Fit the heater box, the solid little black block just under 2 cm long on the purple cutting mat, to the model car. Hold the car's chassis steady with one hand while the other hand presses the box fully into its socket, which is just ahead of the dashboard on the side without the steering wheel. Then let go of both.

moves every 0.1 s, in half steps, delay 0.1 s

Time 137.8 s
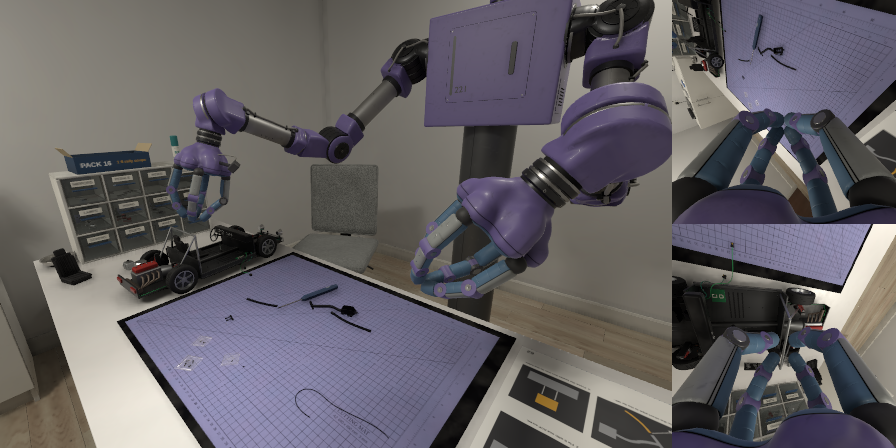C518 R406557444473595482407470481027t500477679i523500679m500523679r477500679 L534558352438574525575548545008t500514679i513500679m500486678r487500679

R479516509497514498500
R484510508498510499500
R491506506
R496504502500502500500
hold
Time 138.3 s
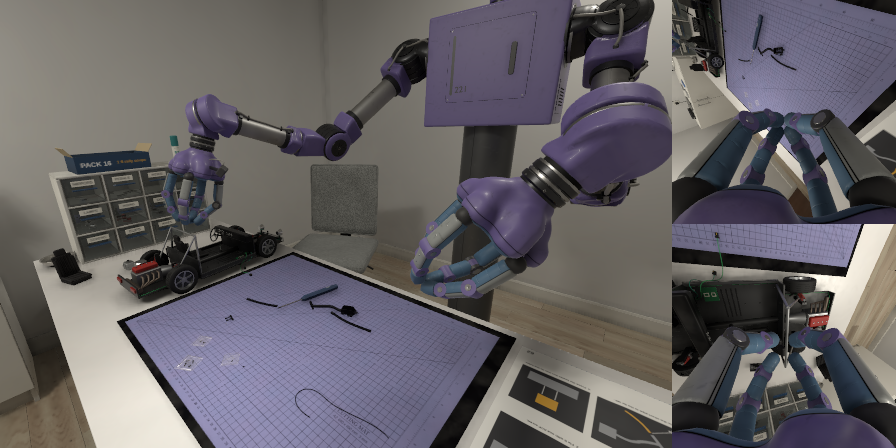C518 R402560446473595484405471491027t500477679i523500679m500523679r477500679 L534558352438574525575548545008t500514679i513500679m500486678r487500679

hold
R500500500
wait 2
R502494504500496500500
R505484506502488501500
R507470510503478502500
R511460513506472502500
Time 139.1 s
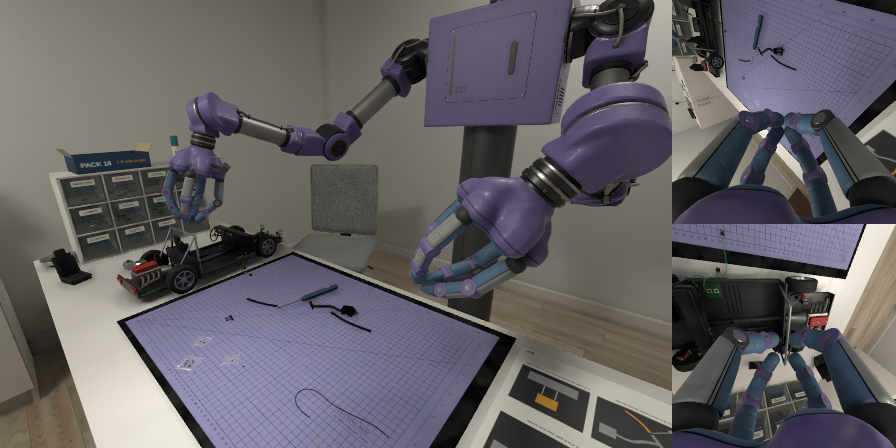C518 R403558447473595483406471485027t500477679i523500679m500523679r477500679 L534558352438574525575548545008t500514679i513500679m500486678r487500679

R513454516506468502500
R513456516506468502500
R508466513504474501500
R505478506503484500500
R502490504501492498500
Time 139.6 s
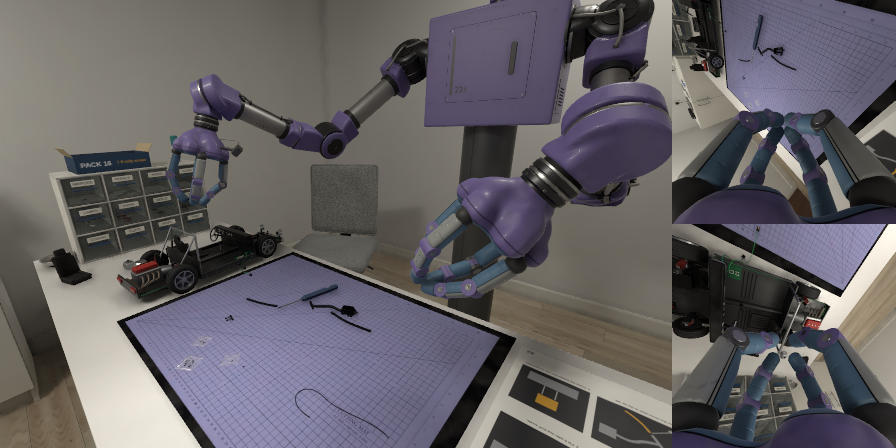C518 R406547451476595481413470460027t500477679i523500679m500523679r477500679 L534558352438574525575548545008t500514679i513500679m500486678r487500679

hold
R500500500
hold
Ri501500501r499500501
Rt500488504i517500506m500512504r483500506
Rt500460509i554500509m500540509r446500509
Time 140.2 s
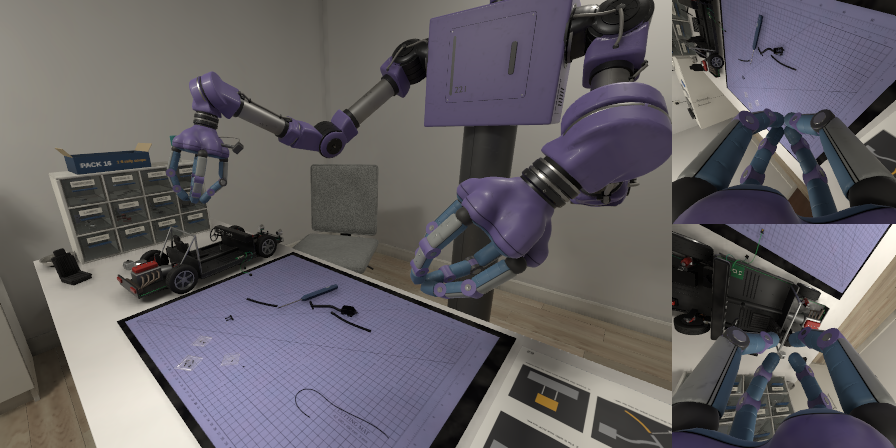C518 R406546451477595480414471458028t500476679i524500679m500524679r476500679 L534558352438574525575547545008t500514679i513500679m500486678r487500679

Rt500434505i590500496m500568505r410500496
Rt500433496i594500480m500570496r406500480
Rt500457493m500550491
Rt500476493i530500484r470500484
Ri514500490r487500490
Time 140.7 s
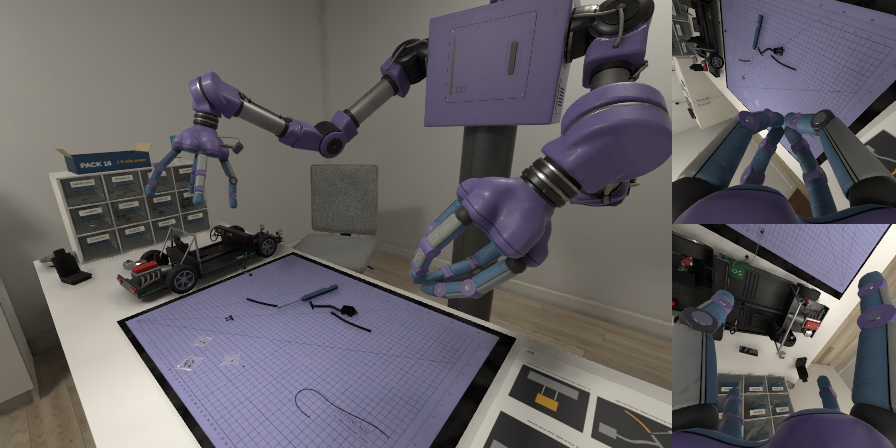C518 R406546451477595480414471458189t500396681i632500669m500604681r368500669 L534558352438574525575548545008t500514679i513500679m500486678r487500679

Ri510500491r490500492
Ri508500493r490500492
Rt500508500i506500495m500494500
R500500500502498501500t500514500m500488500
R502500501502494501500m500488500
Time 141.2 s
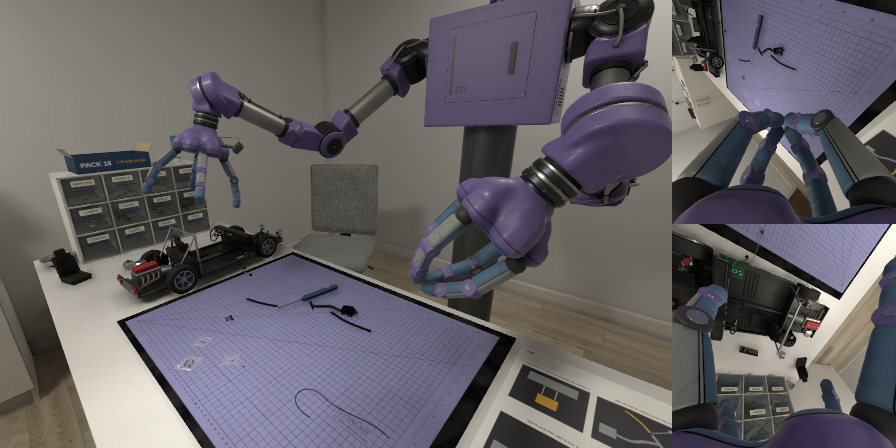C518 R406546451477595481414471458192t500394679i646500658m500605679r355500658 L534558352438574525575548545008t500514679i513500679m500486678r487500679

R505502503502490501500t500509500m500489500
R507504507503486500500t500506500m500489500
R509504509504480501500t500505500m500488500
R510504510504474501500t500505500m500489500
R514506512506470502500t500507500m500488500
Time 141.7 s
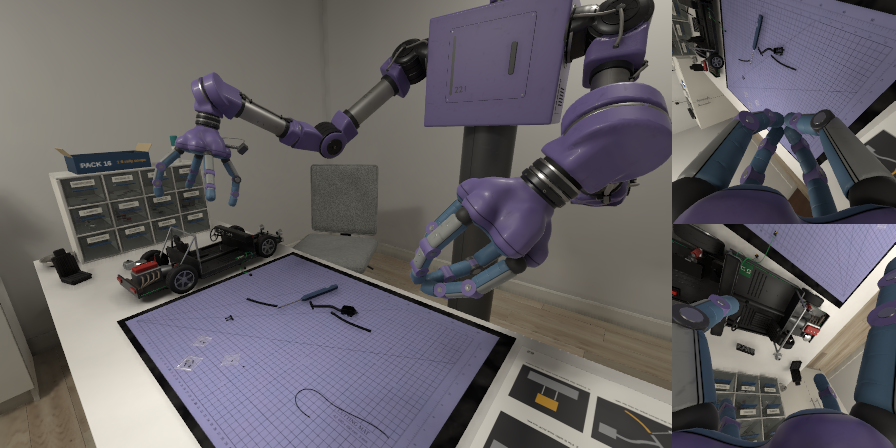C518 R408547452478596480421471446159t500408679i646500658m500586679r355500659 L534558352438574525575548545008t500514679i513500679m500486678r487500679

R514506512506468502500t500508500m500488500
R514506512506468502500t500508500m500488500
R514508512506468502500t500508500m500488500
R516508512507468500500t500508500m500488500
R514506512507470500500t500508500m500488500
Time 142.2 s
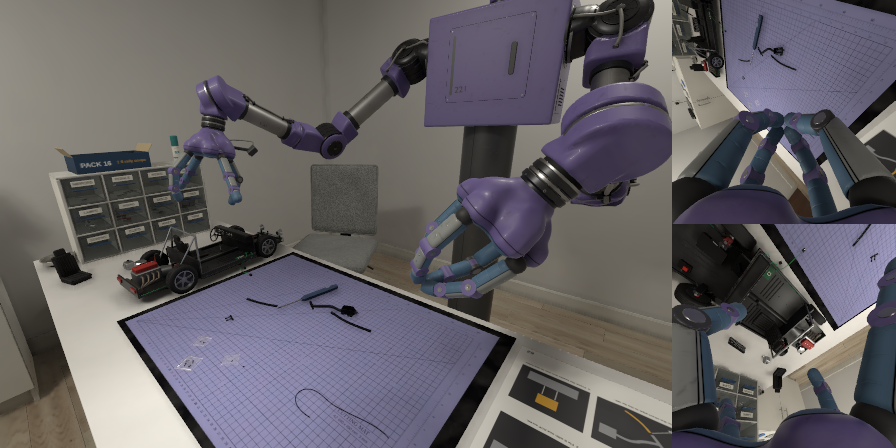C518 R412549456483596480442473423129t500420679i646500658m500569679r355500659 L534558352438574525575548545008t500514679i513500679m500486678r487500679

R514506512504470501500t500509500m500488500
R514506512506468502500t500509500m500488500
R514506512506468502500t500511500m500488500
R515506510506468502500t500512500m500487497
R514506512506468502500t500512500m500488492
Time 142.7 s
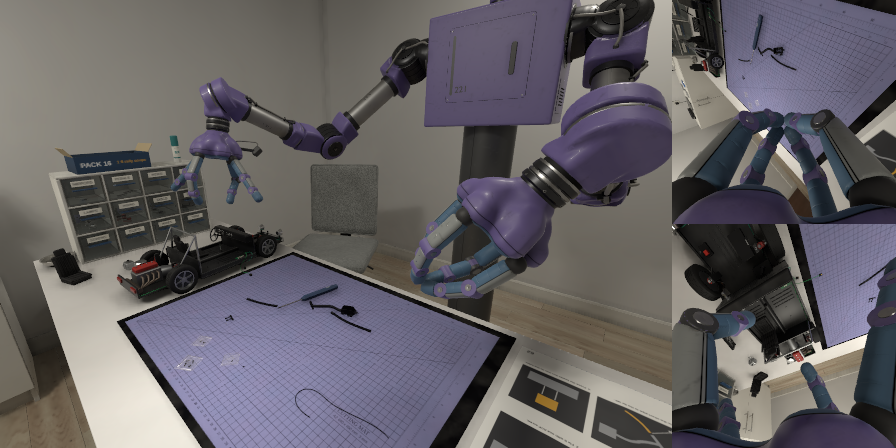C518 R415550459487597481468477408096t500435679i646500658m500551679r355500659 L534558352438574525575547545008t500514679i513500679m500486678r487500679

R514506512507468500500t500513499m500489489
R514506512507470500500t500513499m500487487
R514506512506470502500t500513495m500488491
R514506512506468502500t500512491m500489495
R515506510506468502500t500511489
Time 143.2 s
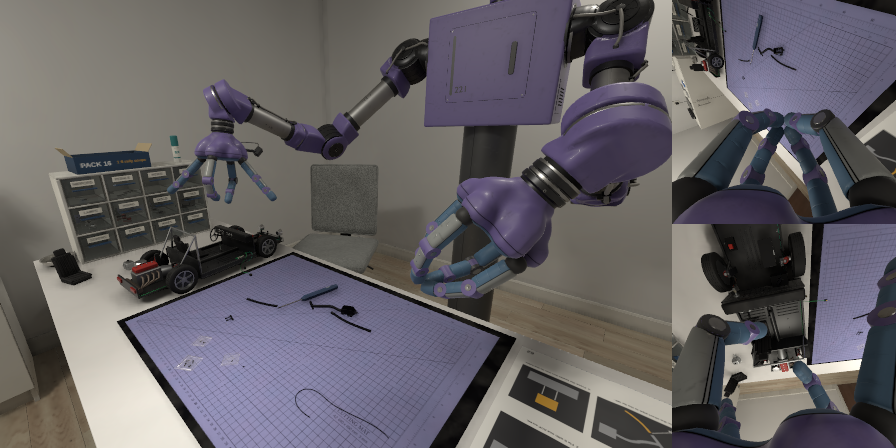C518 R419552462490598483497483402055t500456676i646500658m500531664r355500659 L534558352438574525575548545008t500514679i513500679m500486678r487500679

R516506512506468502500t500511489m500495500
R515506513506470502500t500510493m500495500
R514508512506470499500t500508496m500495500
R515508510507468500500t500505499m500497500
R515506510506468502500t500504500
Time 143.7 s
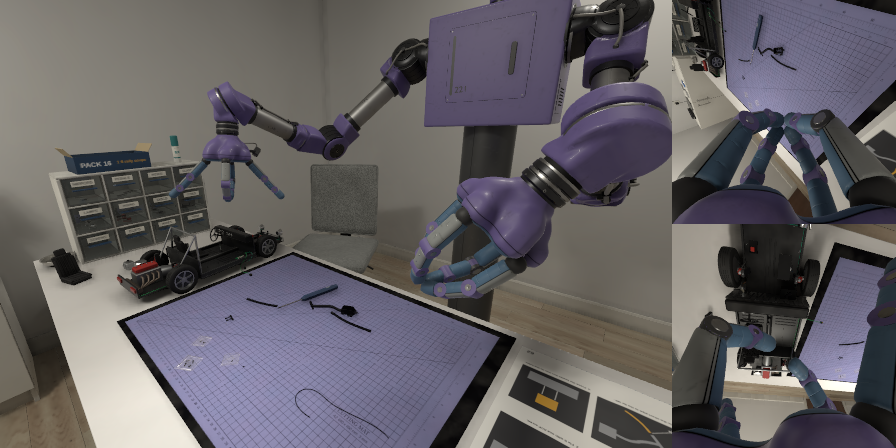C518 R423554466494599487526489404031t500472663i646500658m500522663r355500659 L534558352438574525575547545008t500514679i513500679m500486678r487500679

R515506510506468502500t500504500
R514506512506468502500t500502499m500499499
R514508512506468502500t500503498i498500501m500495497r501500500
R514510512506470502500t500501499i499500500m500498499r499500499
R514512512507470500500t500502499i499500501m500497498r500500499
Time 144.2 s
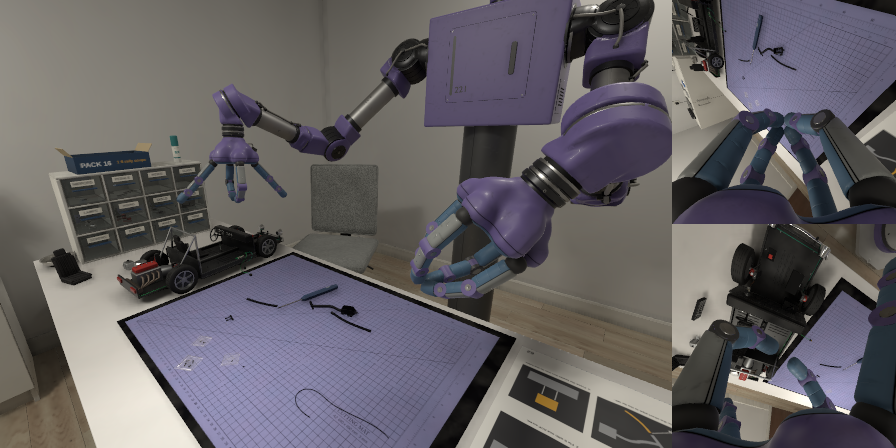C518 R428556469495599490554495416023t500477662i644500659m500519661r358500661 L534558352438574525575548545008t500514679i513500679m500486678r487500679

R512516511507470500500t500504498i494500505m500495497r502500502
R511520513506472502500i492500506r506500505
R509522511504476501500t500498502i502500498m500504503r494500495
R507522507503480500500t500498503r495500495
R505522503502486501500
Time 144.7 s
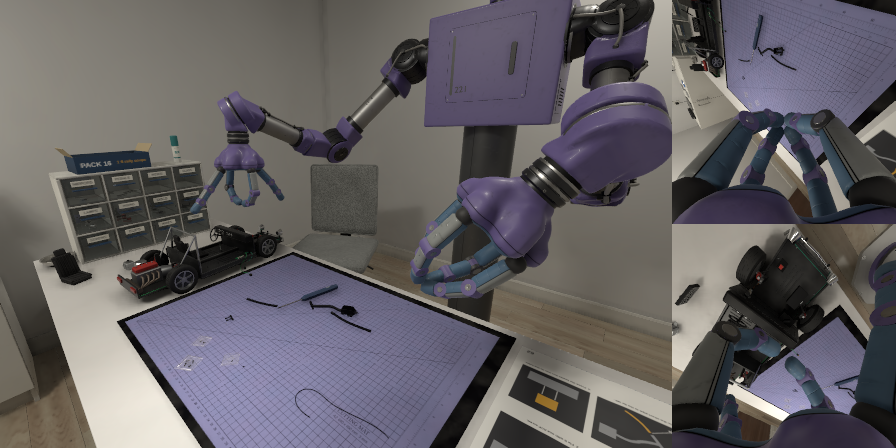C518 R430560472496600495574499433019t500479661i641500661m500517661r359500662 L534558352438574525575548545008t500514679i513500679m500486678r487500679

R505524503502492501500r495500496
R502524501m500501500r495500496
R500524500r492500493
R500524500r496500496
R500524500
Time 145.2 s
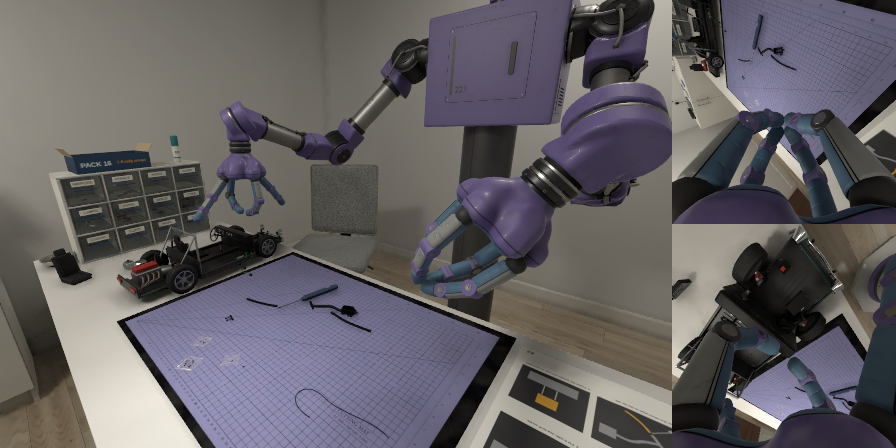C518 R431567472496600495577500437024t500478663i645500658m500521663r354500658 L534558352438574525575547545008t500514679i513500679m500486678r487500679

R500522500
R500522500
R499522502
R500520500
R500518500
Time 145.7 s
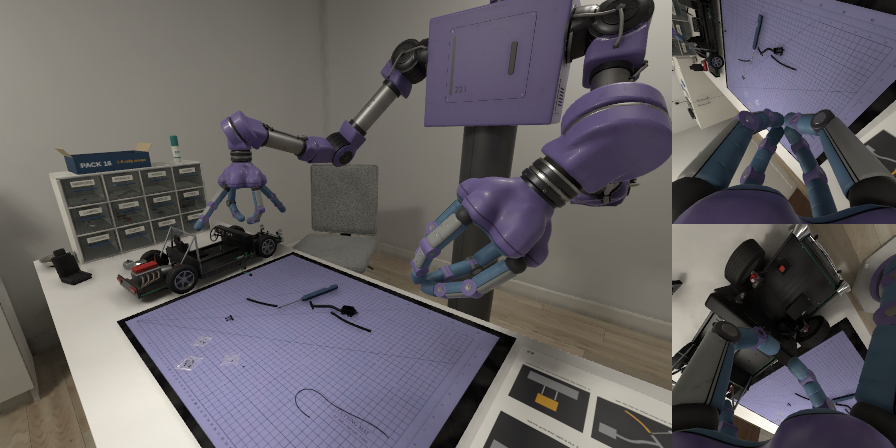C518 R431573473496600495577500437024t500478663i645500658m500521663r354500657 L534558352438574525575547545008t500514679i513500679m500486678r487500679

R501518498
R500516500
R500514500
R500516500
R500516500
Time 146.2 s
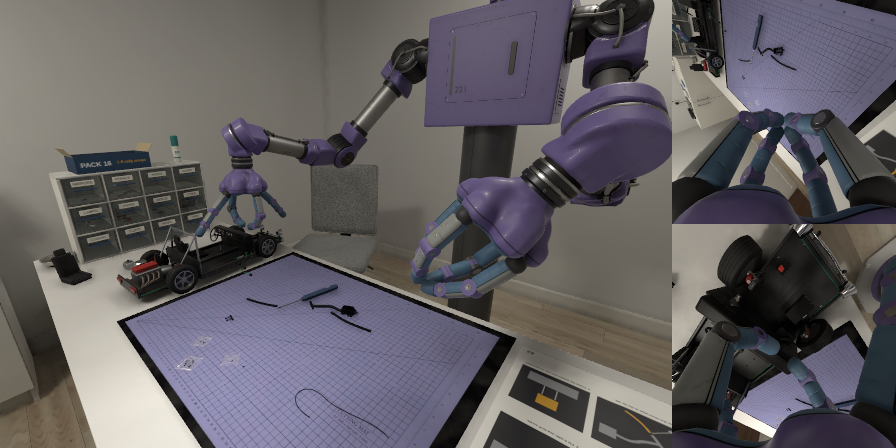C518 R431577472496600495577500437024t500478663i645500658m500521663r354500657 L534558352438574525575548545008t500514679i513500679m500486678r487500679

R500514500
R500514500
R502512501
R500508500
R500504500
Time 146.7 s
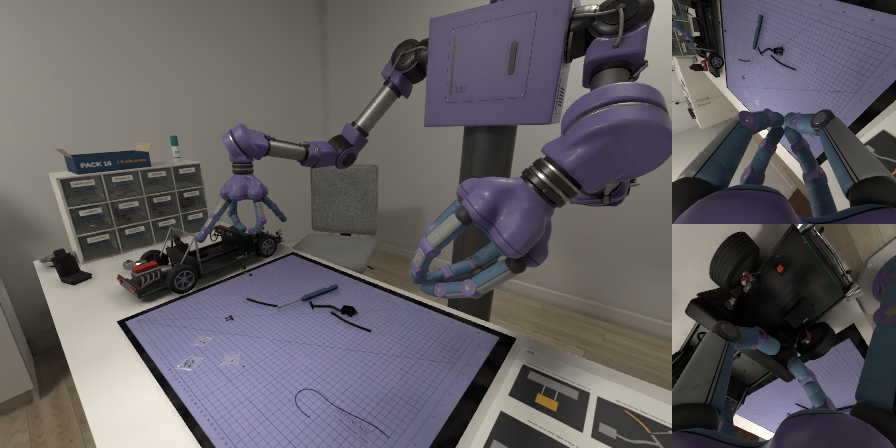C518 R431581473496600495577500437024t500478663i645500658m500521663r354500657 L534558352438574525575547545008t500514679i513500679m500486678r487500679

R500504500
hold
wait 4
R500502500
R500506500
R499510502500498500500
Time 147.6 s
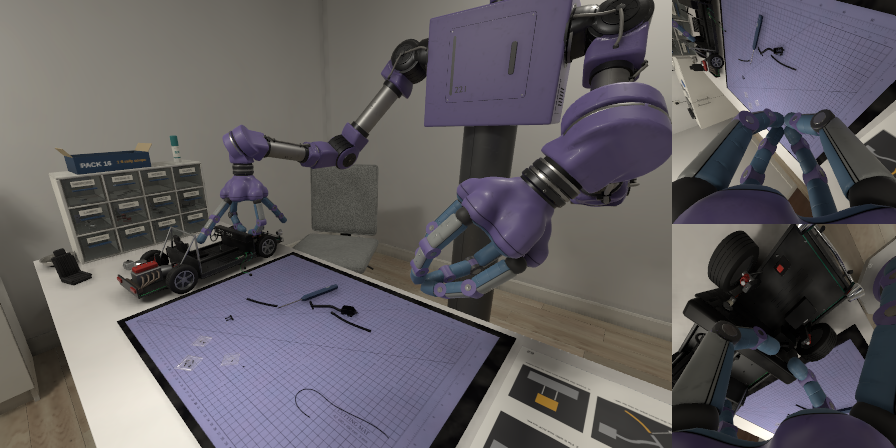C518 R431582473496600495577500437024t500478663i645500658m500521663r354500657 L534558352438574525575547545008t500514679i513500679m500486678r487500679

R497514500
R498514499
R500512500
R500512500
R500512500
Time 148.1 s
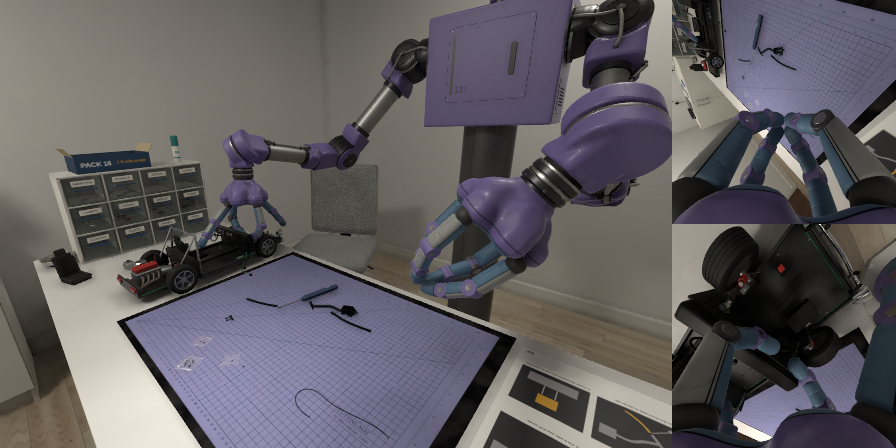C518 R431585473496600495578500437024t500478663i645500658m500521663r354500657 L534558352438574525575547545008t500514679i513500679m500486678r487500679

R500510500
R499510502
R499508502
R500504500
R502504501
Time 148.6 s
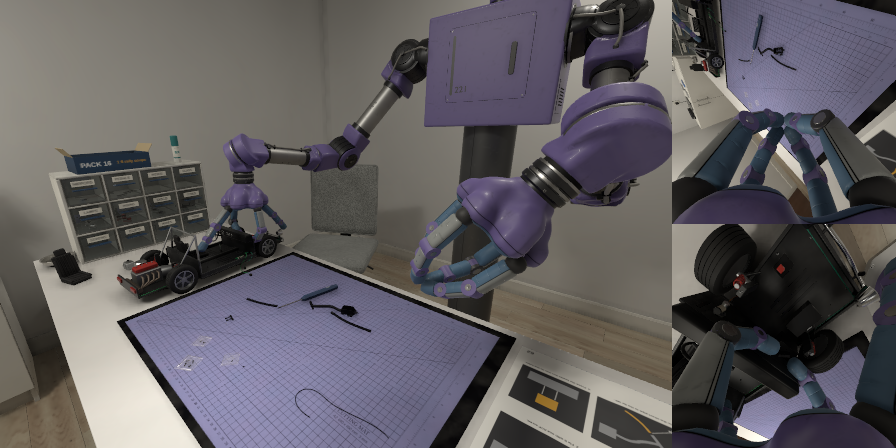C518 R431588473496600495578500437023t500478663i645500658m500521662r354500657 L534558352438574525575547545008t500514679i513500679m500486678r487500679

hold
hold
Rm501501502
Rm502502502
hold
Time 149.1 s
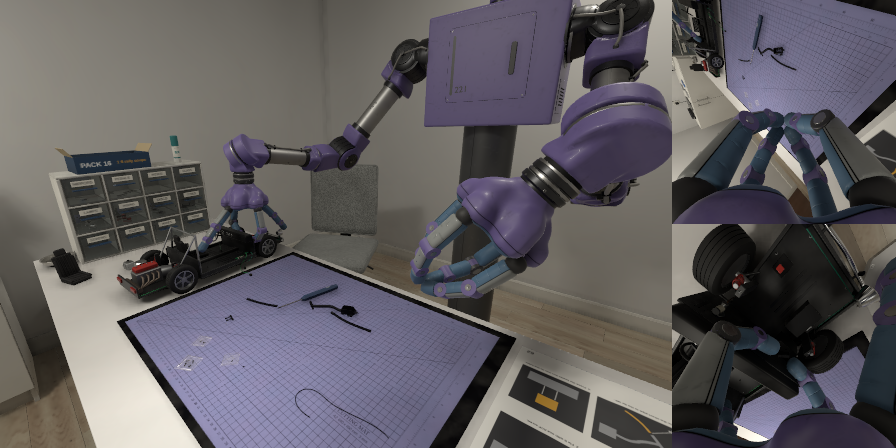C518 R431588473496600495578500437023t500478663i645500658m499520662r354500657 L534558352438574525575548545008t500514679i513500679m500486678r487500679

Rm502502502
hold
Rm502501501
R499502502t500503498i499500501m501498499r502500502
Rt500505497i493500506m501494497r507500506
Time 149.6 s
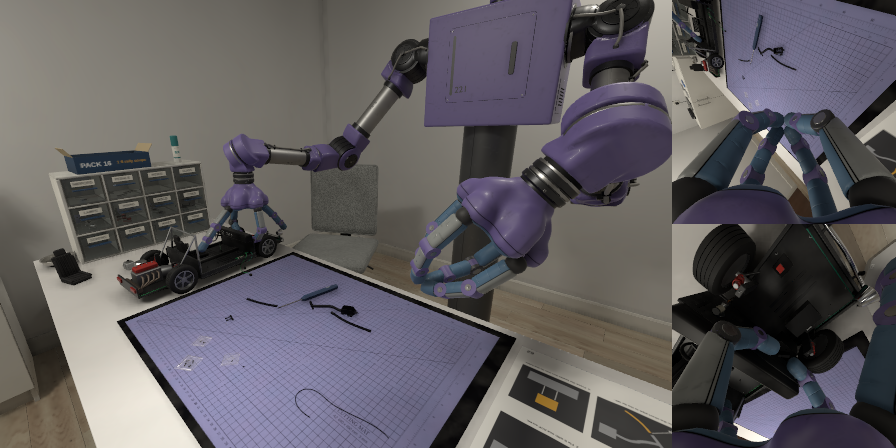C518 R431588473496600495578500437023t500478663i645500658m499520662r354500657 L534558352438574525575548545008t500514679i513500679m500486678r487500679

R499500502t500506496m501491495r507500506
Rt500505497i492500506r508500506
Rt500498502i505500495m500504503r495500496
R500500500t500496504
hold
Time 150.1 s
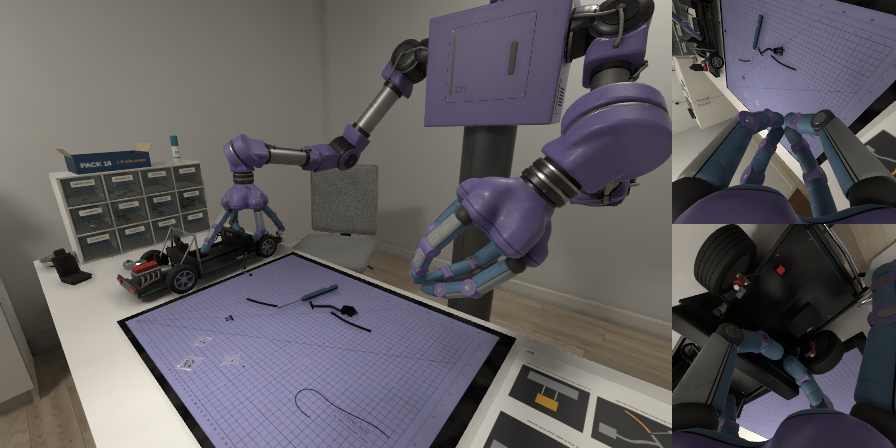C518 R431588473496600495578500437010t500484659i638500663m500513658r360500663 L534558352438574525575547545008t500514679i513500679m500486678r487500679

hold
Rm501502502
Rm501502502
hold
Rm501502502
Rm501503502
hold
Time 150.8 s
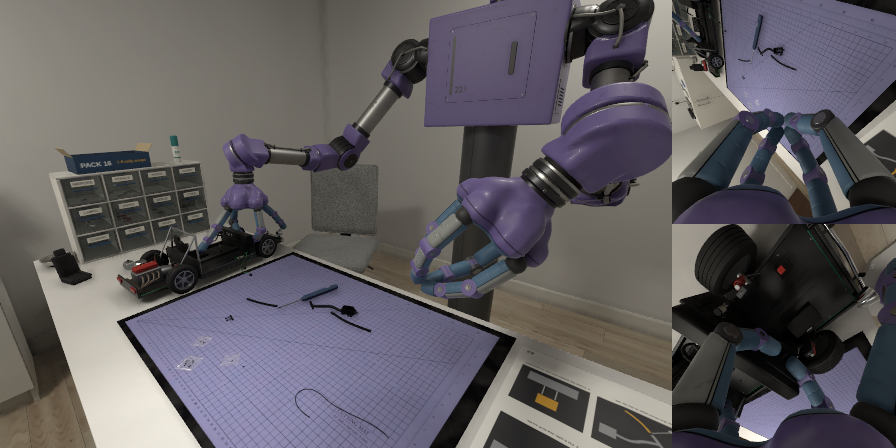C518 R431588473496600495578500437018t500481663i646500657m500518662r354500657 L534558352438574525575547545008t500514679i513500679m500486678r487500679

hold
hold
Rt500505500m501496501
hold
Rt500505500m500495500
Rt500505500m500494500
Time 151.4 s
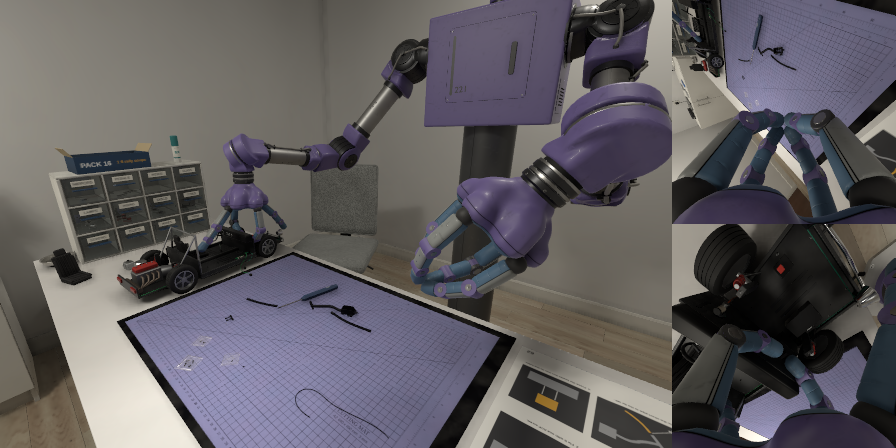C518 R431588473496600495578500437011t500485663i646500657m500516664r354500657 L534558352438574525575547545008t500514679i513500679m500486678r487500679

Rt500505500m501494500
Rt500505500m501494500
Rt500505500m501499499
Rt500501498i500500501m500497497r501500501
Ri498500502r503500503
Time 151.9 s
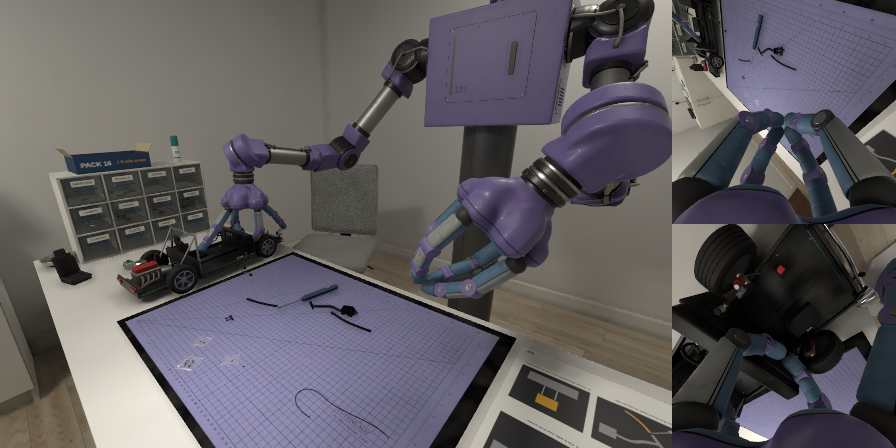C518 R431588473496600495578500437001t500491664i646500657m500512664r354500657 L534558352438574525575548545008t500514679i513500679m500486678r487500679

Ri495500504r504500503
Ri493500506r504500503
hold
Ri496500504r505500504
hold
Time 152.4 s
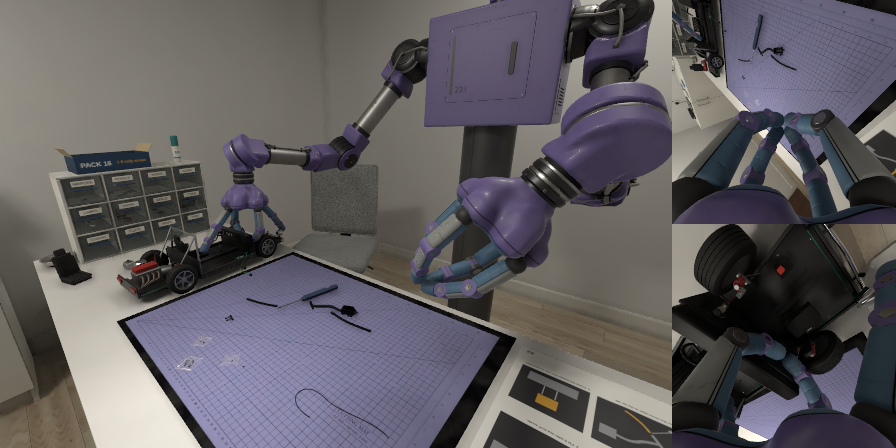C518 R431588473496600495578500437002t500490662i640500663m499511663r359500662 L534558352438574525575547545008t500514679i513500679m500486678r487500679

hold
Ri502500498
hold
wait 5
R500498500
hold
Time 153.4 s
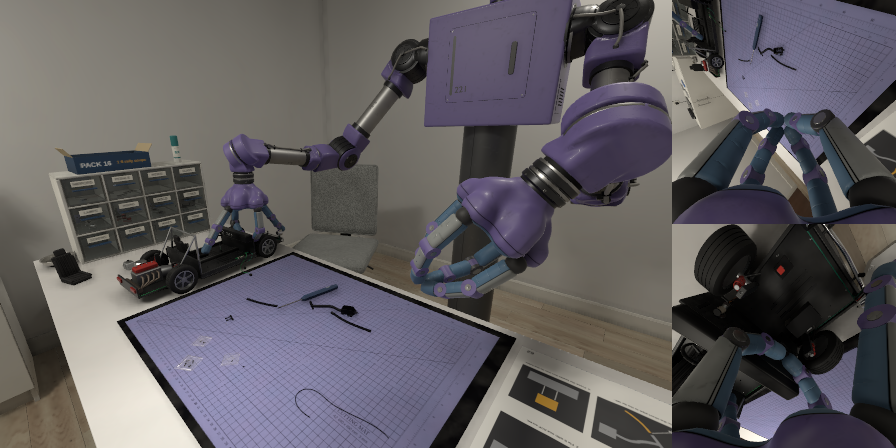C518 R431588473496600495578500437002t500490662i638500664m499511663r363500665 L534558352438574525575548545008t500514679i513500679m500486678r487500679

R500494500
R500490500
R499486502
R499482502
R500474500
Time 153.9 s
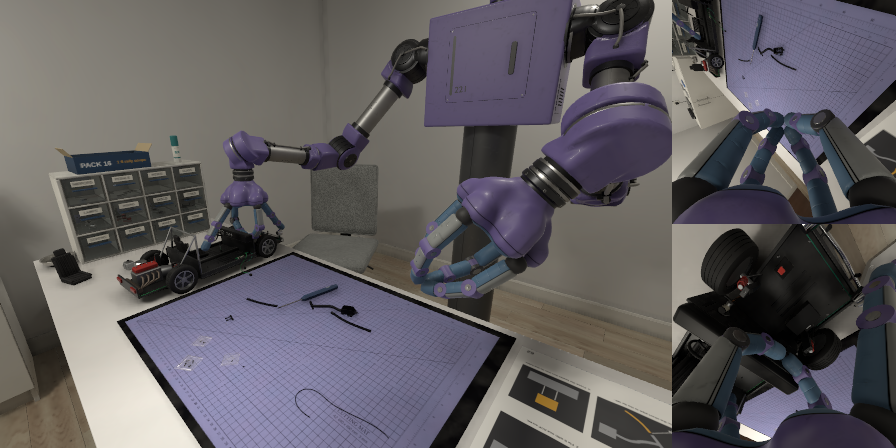C518 R431585473496600495578500437002t500490662i637500665m499511663r363500665 L534558352438574525575547545008t500514679i513500679m500486678r487500679

R501468498
R500464500
R500462500
R498456499
R498452499
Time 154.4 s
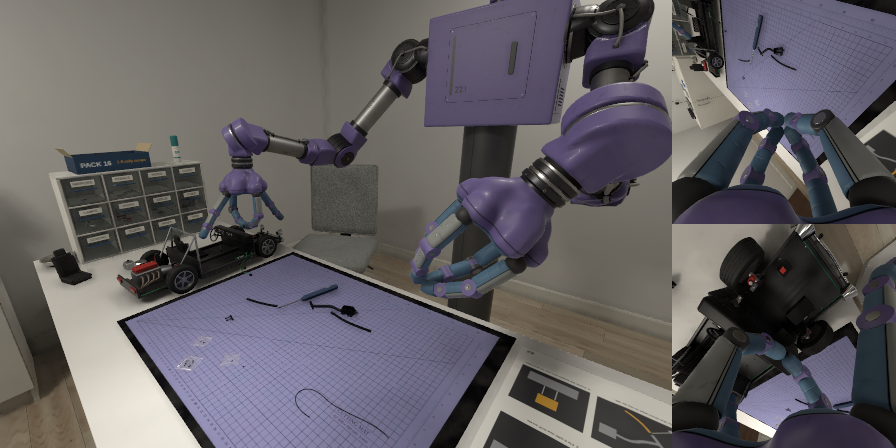C518 R431576473496600495578500437002t500490662i637500666m499511663r363500665 L534558352438574525575548545008t500514679i513500679m500486678r487500679

R500452500
R500456500
R500466500
R500480500
R500492500
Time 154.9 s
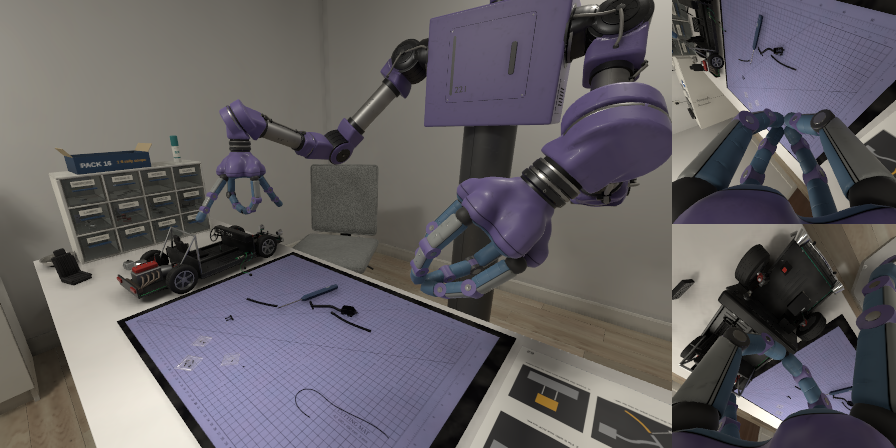C518 R431565473496600495578500437002t500490662i637500666m499511663r363500665 L534558352438574525575547545008t500514679i513500679m500486678r487500679

hold
hold
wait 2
R500500500500514500500
R500500500498532499500
R500500500498554496500
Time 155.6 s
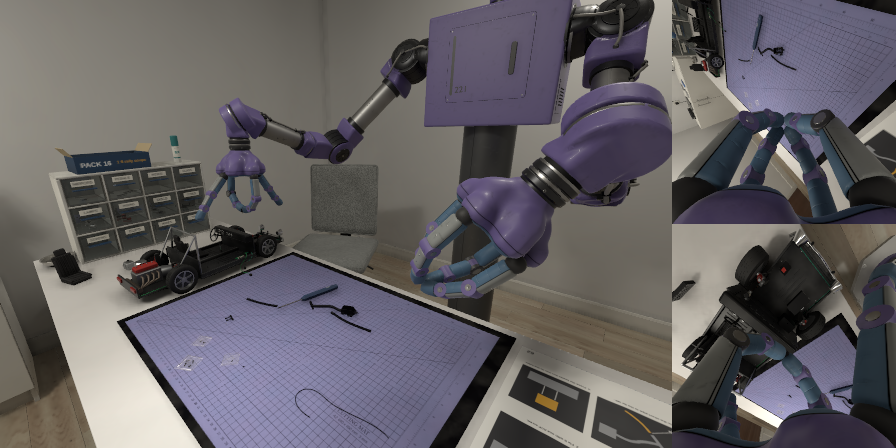C518 R431564473496600495575500434002t500490662i637500666m499511663r363500665 L534558352438574525575547545008t500514679i513500679m500486678r487500679

R500500500498572496500
R500500500498584496500
R500500500496592495500
R500500500496594495500
R500500500496594495500
